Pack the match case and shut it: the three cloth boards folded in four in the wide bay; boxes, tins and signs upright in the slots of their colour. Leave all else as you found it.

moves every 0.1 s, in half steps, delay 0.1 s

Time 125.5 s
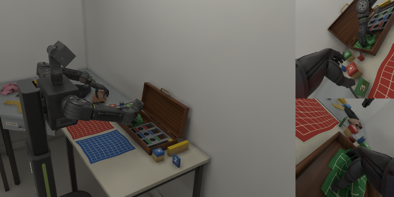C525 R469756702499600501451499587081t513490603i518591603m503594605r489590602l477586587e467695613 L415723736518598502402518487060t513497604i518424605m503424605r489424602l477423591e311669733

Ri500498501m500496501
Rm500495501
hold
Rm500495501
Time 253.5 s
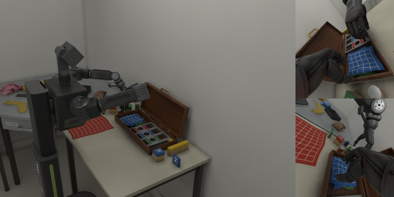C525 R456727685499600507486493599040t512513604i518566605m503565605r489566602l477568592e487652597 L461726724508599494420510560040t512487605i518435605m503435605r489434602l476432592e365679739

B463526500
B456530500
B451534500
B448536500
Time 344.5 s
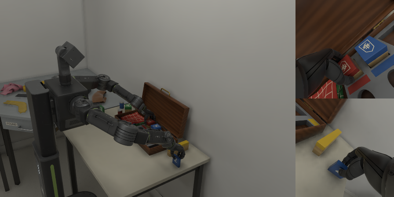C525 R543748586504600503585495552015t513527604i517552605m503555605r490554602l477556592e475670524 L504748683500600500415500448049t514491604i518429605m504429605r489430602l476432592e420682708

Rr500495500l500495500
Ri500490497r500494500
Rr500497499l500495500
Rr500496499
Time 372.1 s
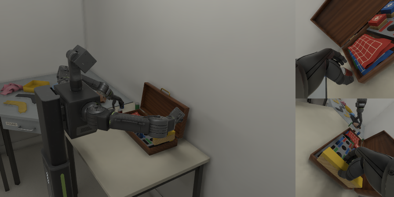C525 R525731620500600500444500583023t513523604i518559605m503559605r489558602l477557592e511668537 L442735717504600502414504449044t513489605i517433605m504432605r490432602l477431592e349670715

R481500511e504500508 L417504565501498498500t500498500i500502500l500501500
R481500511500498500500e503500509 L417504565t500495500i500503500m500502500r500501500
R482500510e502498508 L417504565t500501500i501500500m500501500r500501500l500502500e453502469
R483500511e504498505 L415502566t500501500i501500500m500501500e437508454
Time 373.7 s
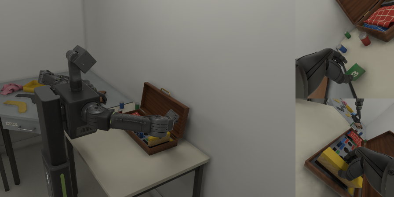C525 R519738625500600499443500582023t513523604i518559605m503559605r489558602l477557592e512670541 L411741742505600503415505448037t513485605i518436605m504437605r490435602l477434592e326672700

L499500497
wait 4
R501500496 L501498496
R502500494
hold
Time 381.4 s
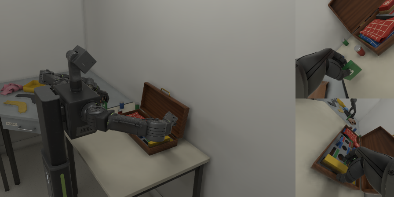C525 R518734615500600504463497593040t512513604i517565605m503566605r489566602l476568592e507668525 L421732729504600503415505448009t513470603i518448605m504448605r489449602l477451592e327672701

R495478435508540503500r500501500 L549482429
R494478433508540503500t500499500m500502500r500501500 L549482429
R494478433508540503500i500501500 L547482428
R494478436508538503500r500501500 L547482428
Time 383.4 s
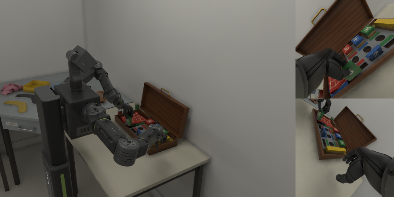C525 R516726585506599515530484594044t512512604i518567605m503568605r489568602l476569592e477672491 L471729665505600502413505451009t513470603i517448605m504448605r489449602l477451592e413657713

R494496477504516498500 L563500419e612442413
R494496477504516498500 L563500419e603442402
R494494477503516499500 L562498421500502500500e590452404
R494494477503518499500 L562498421e577474412
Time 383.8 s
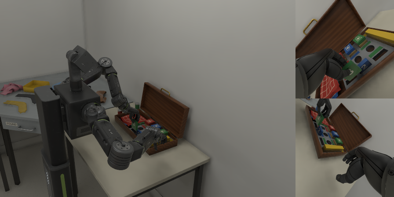C525 R515726582508598517538482591044t512512604i518567605m503568605r489568602l476569592e472674488 L481729653505600503412505452009t513470603i517448605m504448605r489449602l477451592e427650702

R493494478503518499500 L562500421498502499500e567498424
R493496478503518499500 L562500421e560510427
R493496478503516499500 L563500419498504499500
R494496480503516499500 L558502423
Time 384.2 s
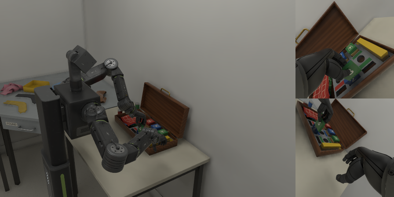C525 R515725578510598517547480586044t512512604i518567605m503568605r489568602l476569592e466675486 L492729640505600502412505453009t513470603i517448605m504448605r489449602l477451592e439647688

R495496485 L541508445
L520518470
L506526492
L500530500e508532498
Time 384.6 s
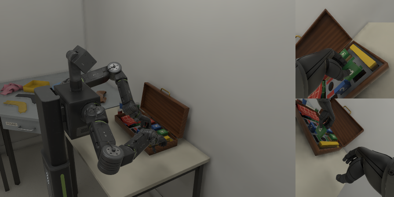C525 R515725576511598518551479583044t512512604i518567605m503568605r489568602l476569592e462676484 L498731631504600502411505454009t513470603i517448605m504448605r489449602l477451592e445651679

L497530501e506540506
L497530501e504542508
Li500510496m500505498r500501500
L497510501
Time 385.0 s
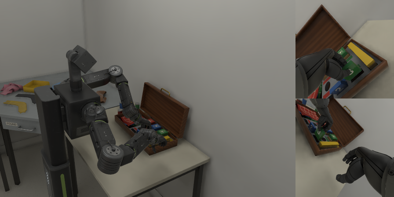C525 R514725576511598518552479583044t512512604i518567605m503568605r489568602l476569592e462676484 L499737631505600502411505454009t513470603i517448605m504448605r489449602l477451592e446657679

hold
hold
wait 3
R496498502 L495500504
hold
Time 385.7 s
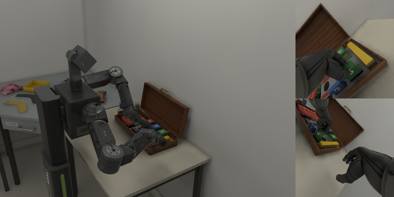C525 R514725576511598518551479583044t512512604i518567605m503568605r489568602l476569592e462675484 L499737631505600502411505454009t512470603i517449605m504449605r489449603l477451592e447658680

hold
hold
L497498501
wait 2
L497502501
L497506501
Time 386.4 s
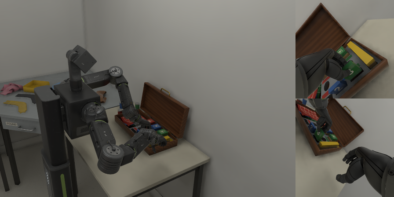C525 R514725576511598518551479583044t512512604i518567605m503568605r489568602l476569592e462675484 L498738631505600502411505454009t512470603i517449605m504449605r489449603l477451592e446659680

L496508502
L496508502
L496510502
L497512501
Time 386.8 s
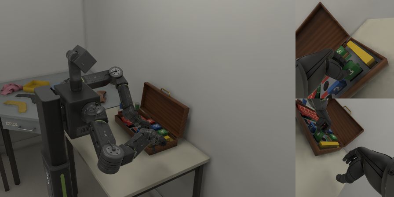C525 R514725576511598518551479583044t512512604i518567605m503568605r489568602l476569592e462675484 L498739632505600502411505454009t512470603i517449605m504449605r489449603l477451592e446659680

L497512501
L497512501
L497514501
L497516501
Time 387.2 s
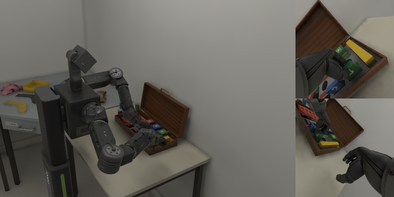C525 R514725576511598518551479583044t512512604i518567605m503568605r489568602l476569592e462675484 L498741632505600502411505454009t512470603i517449605m504449605r489449603l477451592e447661680

L498518499
L497516501t501486495i500509497m500504498r501503499e502524497
Re502500501 L497514501e499522502
L497510501
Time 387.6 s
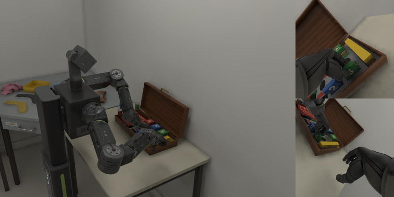C525 R514725576511598518551479583044t512512604i518567605m503568605r489568602l476569592e462676484 L498744632505600502411505454009t512470603i518449605m504449605r489449603l477451592e447663680

L497506501
L497506501
hold
hold
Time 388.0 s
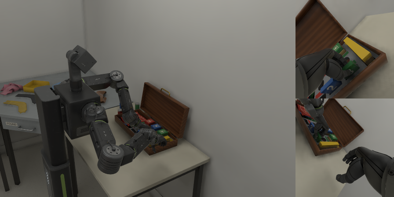C525 R514725576511598518551479583044t512512604i518567605m503568605r489568602l476569592e462676484 L498746632505600502411505454010t513471603i518449605m504449605r490449603l477451592e447666680

hold
Lt501489497i500507498m500503499r500501500
Lt500496499i500502499m500501500
Lt500501500i500499500m500499500r500499500
Li500499500m500499500l500498500
L499500502t500499500i500501500m500500499l500499500
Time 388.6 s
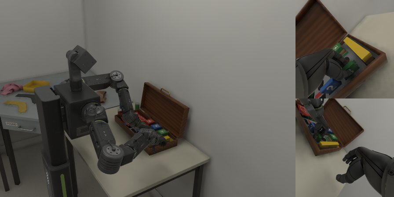C525 R514725576511598518551479583044t512512604i518567605m503568605r489568602l476569592e462676484 L498746632505600502411505454013t513472604i518447605m503448605r490448603l477450592e447666680

Lt500500499i499500500m500499500r500499500l500499500
Lt500502500i500498500m500497500r500497500l500497500
Li500497499
Lt500502500i500498500l500498500
Lt500502500r500497500l500495500
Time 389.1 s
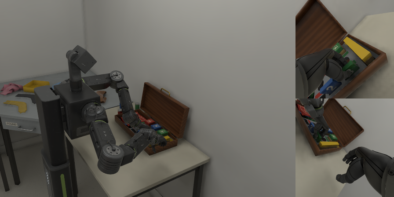C525 R514725576511598518551479583044t512512604i518567605m503568605r489568602l476569592e462676484 L498746632505600502411505454016t513474604i518446605m503445605r490446603l477447592e447666680

Lt500504501i500498501m500497501r500496499l500493500
Lt500504501i500498501
Li500498500m500498500
Lt500502500
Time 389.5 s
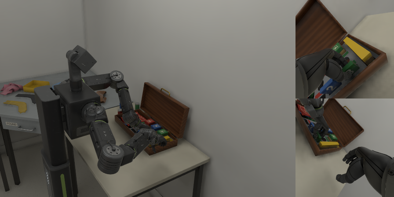C525 R514725576511598518551479583044t512512604i518567605m503568605r489568602l476569592e462676484 L498746632505600502411505454023t513478604i518443606m503442606r490442602l477440592e447666680

hold
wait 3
L497488501t500501500i500499500m500499500
L497476501r500499500l500499500
L497466501
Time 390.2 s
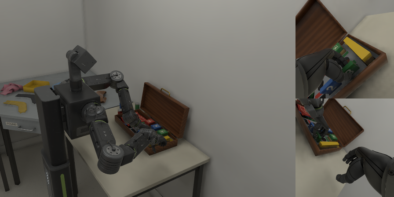C525 R514725576511598518551479583044t512512604i518567605m503568605r489568602l476569592e462676484 L498746632505600502411505454025t512479604i518442605m503442605r490442602l476440592e447666680

L499462502t500501500i500499500m500499500
L497462501
L497464505t500502500i500499500m500499500r500499500l500499500
L489472531502504501500m500499500e482470524
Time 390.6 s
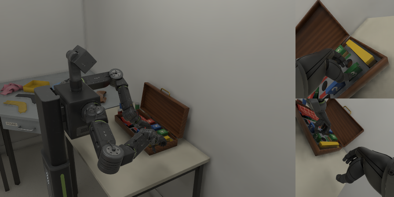C525 R514725576511598518551479583044t512512604i518567605m503568605r489568602l476569592e462676484 L498740632505600502411505454027t512480604i518441605m503441605r490441602l476439592e446662681

L480482563502508501500t500502500i500498500m500498500r500498500l500498500
L473488588500512500500
L469490597500514500500t500502500i500498500m500498500r500498500l500498500
L470490600500514500500e432480577
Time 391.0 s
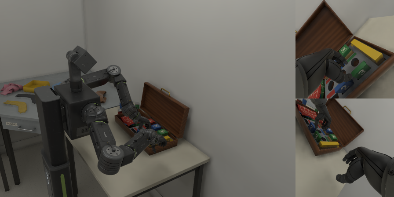C525 R514725576511598518551479583044t512512604i518567605m503568605r489568602l476569592e462676484 L496736639505600502410505458030t512482604i518439605m503439605r490439602l476438592e441658688

L468492599499514502500t500502500i500498500m500498500r500498500l500498500e427474571
L471492598499514502500
L469492597499514502500t500502500i500498500m500498500r500498500l501498500
L468492599500514500500
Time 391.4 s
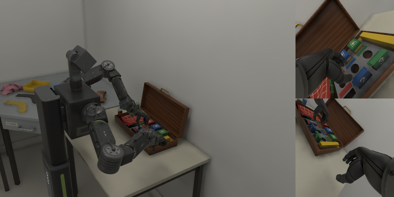C525 R514725576511598518551479583044t512512604i518567605m503568605r489568602l476569592e462676484 L492735656505600501406505465034t512484604i518437605m503437605r490437602l476436592e429655701

L468492599500514500500t501502500i500498500m500498500r500498500l500498500
L470492600500514500500m500499500e405512557
L470492600502514501500t500502500i500498500m500498500r500498500l500498500e403520553
R497498501 L470492600502514501500m500499500e401526548
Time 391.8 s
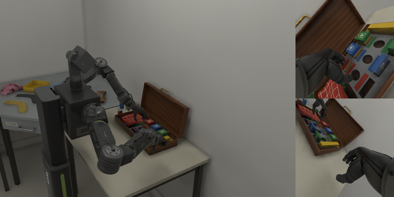C525 R514725576511598518551479583044t512512604i518567605m503568605r489568602l476569592e462676484 L487734672504600501404504473038t513486604i518435605m503435605r490435602l477434592e414654711

L467492601500514500500t500502500i500498500m500498500r500498500l500498500e403524539
L470492600500514500500m500499500e408520530
L470494600500514500500t500502500m500498500l500498500e415518523
L473496599500514500500m500499500r500499500e427514516
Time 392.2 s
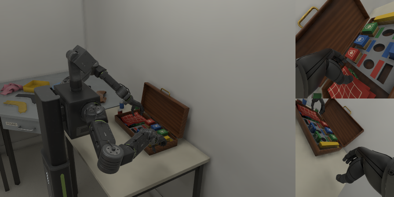C525 R514725576511598518551479583044t512512604i518567605m503568605r489568602l476569592e462676484 L482733689504600501402504481042t513487604i518434605m503434605r490433602l477432592e398658718

L476498602501514503500t500502500i500498500m500498500r500498500l500498500e436518513
L478502603501516503500m500499500e450512507
L479504604501516503500t500502500m500498500r500498500l500499500e458518506
L481502602502516501500m500499500
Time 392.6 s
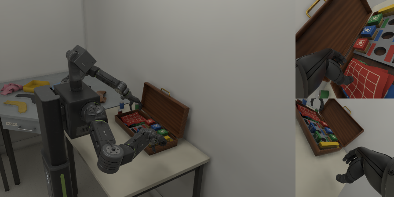C525 R514725576511598518551479583044t512512604i518567605m503568605r489568602l476569592e462676484 L478733707502600500400502491045t512489604i518432605m503432605r490431602l477429592e385661721

L481502602502514501500t500502500i500498500m500498500r500499500l500499500
L479502601502516501500m500499500r500499500
L479504601502516501500t500502500m500498500r500498500l500498500
L478504603500516500500m500499500
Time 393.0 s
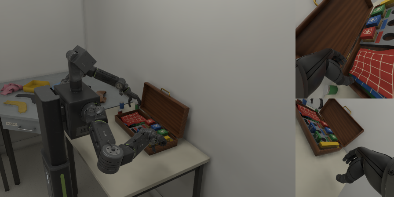C525 R514725576511598518551479583044t512512604i518567605m503568605r489568602l476569592e462676484 L475734722502600500400502498048t512491604i518430605m503430605r490430602l477428592e382663721

L479504601500516500500t500502500i500498500m500498500r500498500l500498500
L479504601502516501500m500499500
L483504599502514501500m500499500
L497506584502514501500
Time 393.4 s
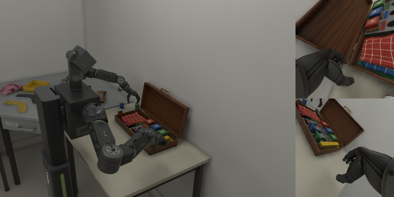C525 R514725576511598518551479583044t512512604i518567605m503568605r489568602l476569592e462676484 L472734739501600500400501507052t512493604i518429605m503429605r490428602l476426592e382668721

L515510568502512501500m500499500r500499500
L529514555502510501500
L535514549502510501500t500501500
L536514548503510499500
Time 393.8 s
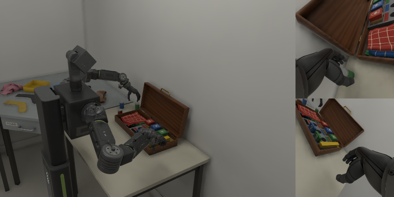C525 R514725576511598518551479583044t512512604i518567605m503568605r489568602l476569592e462676484 L473736752500600500401500515053t512493604i518428605m503428605r490427602l476426592e390673720

L533514544501510498500
L522520529
L511522512
L503518502
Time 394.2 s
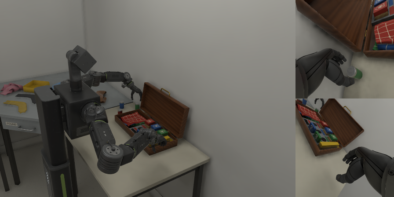C525 R514725576511598518551479583044t512512604i518567605m503568605r489568602l476569592e462676484 L479739760500600499402501520054t512494604i518428605m503428605r490427602l476426592e406679716

hold
hold
L498500499
hold
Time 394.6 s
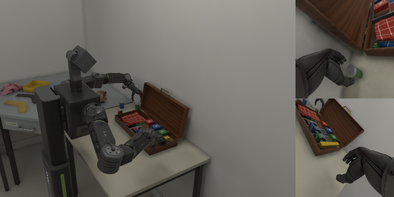C525 R514725576511598518551479583044t512512604i518567605m503568605r489568602l476569592e462676484 L480741760501600500402501520054t512494604i518428605m503428605r490427602l476426592e409681714

hold
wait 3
L498498496
hold
hold
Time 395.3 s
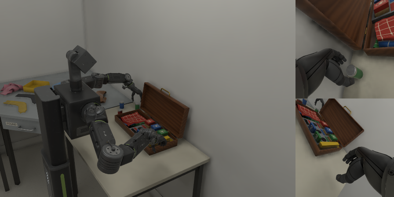C525 R514725576511598518551479583044t512512604i518567605m503568605r489568602l476569592e462676484 L480741760500600500402500520054t512494604i518428605m503428605r490427602l476426592e409681714

hold
hold
L497506498
L497516498
L495522497
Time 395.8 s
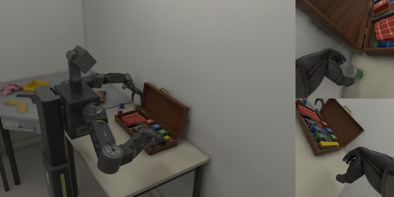C525 R514725576511598518551479583044t512512604i518567605m503568605r489568602l476569592e462676484 L480741760500600500402500520054t512494604i518428605m503428605r490427602l476426592e409681714

L498524496t500499500i500501500r500501500l500501500
L498522496m500501500l500500499
L498522496t500497500i500502500m500503500r500503500l500502500
L497520498t501495500i500503500m500501500
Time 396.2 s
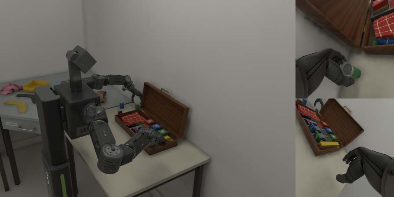C525 R514725576511598518551479583044t512512604i518567605m503568605r489568602l476569592e462676484 L480745760500600500402500520053t512493604i518429605m503428605r490428602l477427592e410684713

L497518498t500498500i500501500m500502500
hold
hold
hold
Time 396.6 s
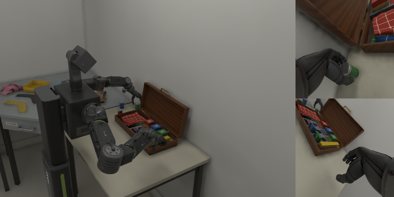C525 R514725576511598518551479583044t512512604i518567605m503568605r489568602l476569592e462676484 L479749760500600500402500520048t513490604i518430605m503430605r490430602l476428592e412686711

Lt500498500i500502500m500502500r500502500l500502500
Lt500495500i500503500m500501500
Lt500498500i500502500m500502500
Lt500494500i500503500m500502500
Lt500499500m500503500r500503500l500502500
Lt500497500m500501500
Lt500492499i500505500m500502500r500504500l500504500
Lt500501500i499500500m500501500
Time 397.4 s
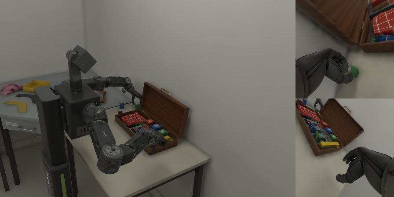C525 R514725576511598518551479583044t512512604i518567605m503568605r489568602l476569592e462676484 L480749760500600500402500520039t513486604i518434605m503434605r490434602l476432592e413686711

Lt500495500i500503500m500503500
Lt500503500i500501500
Lt500496500i500503500m500501500
Lt501490498i500506499m500502499r500505500l500505500
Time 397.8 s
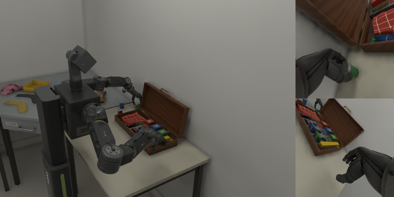C525 R514725576511598518551479583044t512512604i518567605m503568605r489568602l476569592e462676484 L480749760500600500402500520034t513483604i518437605m503436605r490436602l476434592e413686711

Lt501487497i500506499
Lt501490498
Li499507499m500502500
Lt501490498i499509499m500504500r500502500l501502500
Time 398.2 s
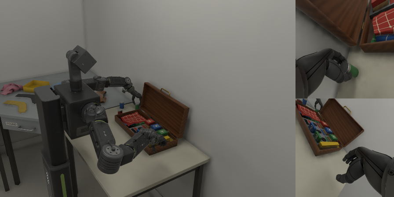C525 R514725576511598518551479583044t512512604i518567605m503568605r489568602l476569592e462676484 L480749760500600500402500520031t513480604i518437605m503436605r490441602l476439592e412686711

hold
Lt501488497i500510498m500504499
Lr500501500l500501500
hold
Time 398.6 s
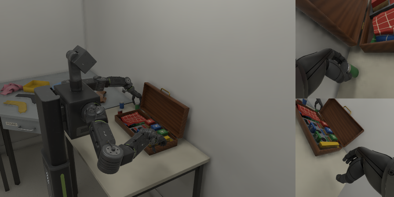C525 R514725576511598518551479583044t512512604i518567605m503568605r489568602l476569592e462676484 L480749760500600500402500520030t513480604i518438605m503437605r490443602l477441592e412686711

hold
L497490498
L497480498
L497472498
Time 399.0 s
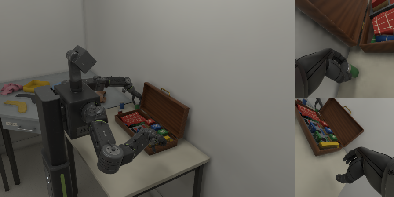C525 R514725576511598518551479583044t512512604i518567605m503568605r489568602l476569592e462676484 L480748759500600500402500520030t513480604i518438605m503438605r490443602l477441592e412686711

L493468496e472472517
L482464483500502500500
L469460470500504500500
L458458458500506500500
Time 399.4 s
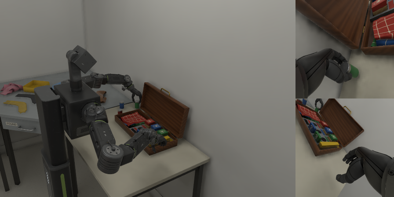C525 R514725576511598518551479583044t512512604i518567605m503568605r489568602l476569592e462676484 L478743759500600500402500521030t513480604i518438605m503438605r490443602l477441592e407682715

L455456451498508499500t501486497i499510498m501504499
L454456450498508499500t501484496i499511498
L456456450498508499500
L455456451498508499500t502483496m500505499
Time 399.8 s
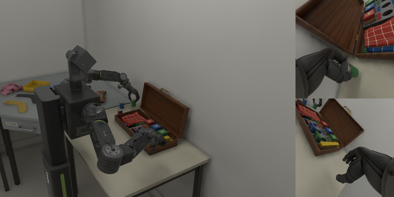C525 R514725576511598518551479583044t512512604i518567605m503568605r489568602l476569592e462676484 L472736751500600501403500525030t512480604i518438605m504438605r490443602l477441592e391675720

L459456449497510501500e439470505
L477468437499514502500e459472504
L500480421499518502500
L517492408500520500500
